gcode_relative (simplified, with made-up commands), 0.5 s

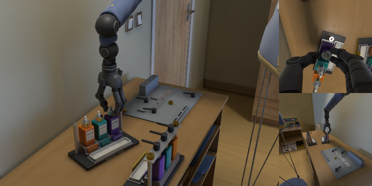R 762 -173 163, 0 0 -100, -80 60 0, 27, tips 0 -25 176, 15 24 178, -15 25 178. Base. Camera 705 1090 841, -5 -90 -43, -100 5 1

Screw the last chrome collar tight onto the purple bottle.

G91 G1 X0.4 Y1.1 Z0.5 A0.1 B-0.1 C32.8 S27.3
